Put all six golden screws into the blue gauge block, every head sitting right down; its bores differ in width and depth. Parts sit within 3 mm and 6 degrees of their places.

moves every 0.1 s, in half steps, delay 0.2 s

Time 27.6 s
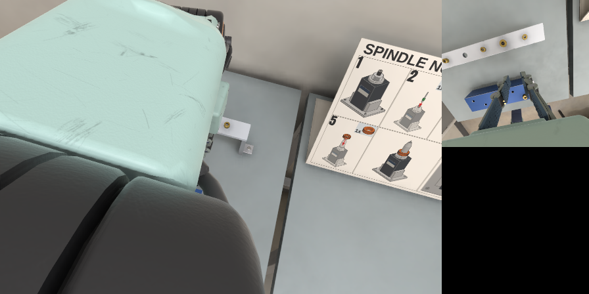C566 R496643316500600499596500473029e489519244

R514514573
R511526545
R505534521
R503528508
R501516502
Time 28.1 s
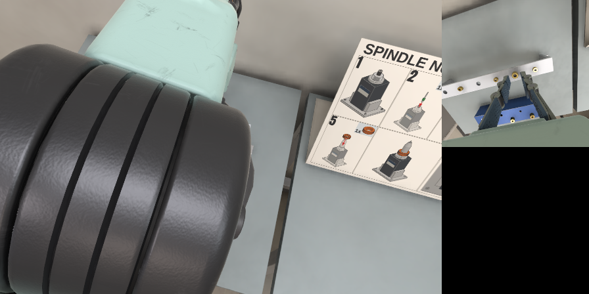C566 R500647334500600499596500473029e491534258

R499508498
hold
hold
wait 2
R500500500500500500470
hold
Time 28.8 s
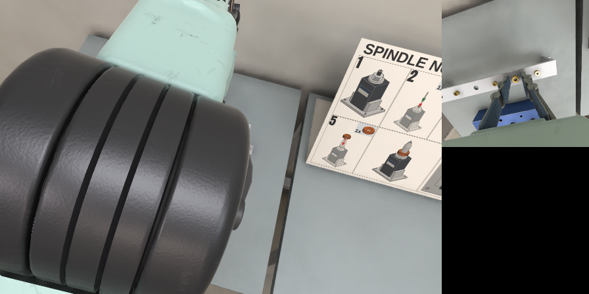C566 R500650335500600500596500473029e491536259

hold
hold
hold
hold
R500498500
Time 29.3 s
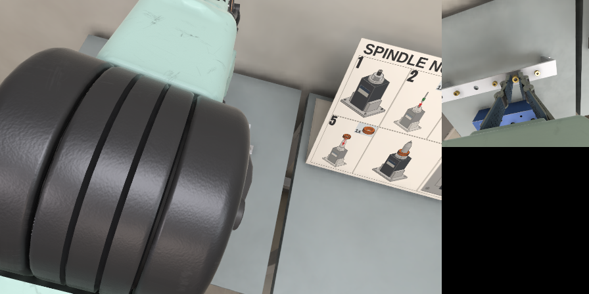C566 R500650335500600500596500473017e491536259

R500488500
R500474500
R500458500
R494446496
R475450477
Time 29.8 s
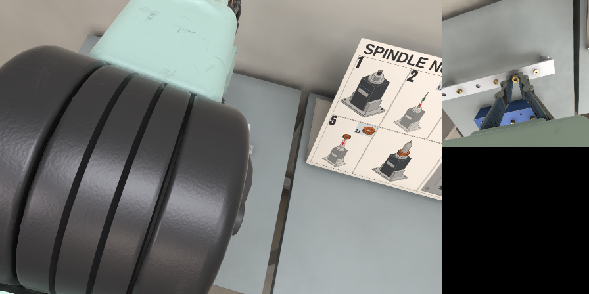C566 R500647335500600500596500473016e491535258

R453464455
R434482442
R425496434
R424504430
R424506430
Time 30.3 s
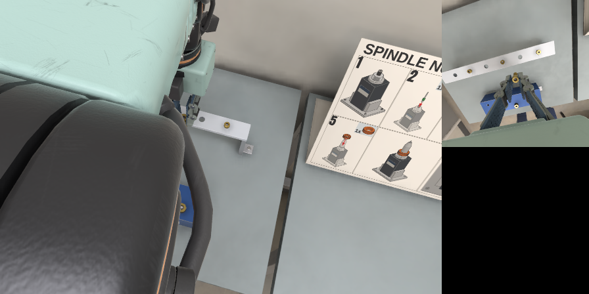C566 R488637324500600501596500473016e486523250

R424506430
R430508437
R442518446
R454528458
R475536477e501506508
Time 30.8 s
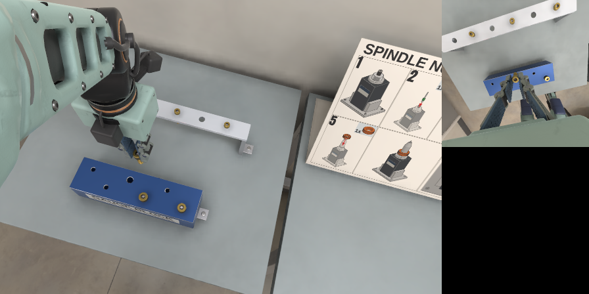C566 R468639306500600501596500473016e476513239

R491538491
R499528498
R500516500
hold
R500502500
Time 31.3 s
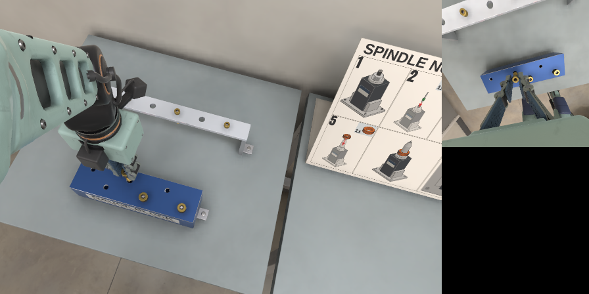C566 R464648301500600500596500473016e475514241

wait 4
R498502501
R499504503
R501508502
R500510500
R500512500
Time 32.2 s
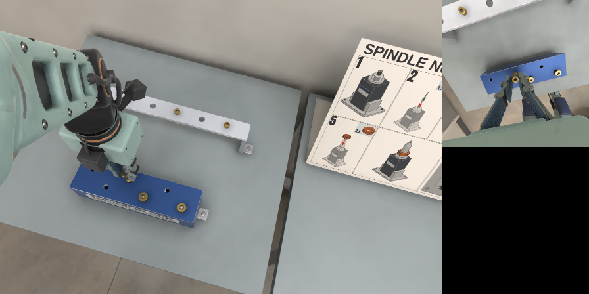C566 R464649302500600500596500473016e475515242

R500512500
R500510500
R500510500
R500510500
R500512500
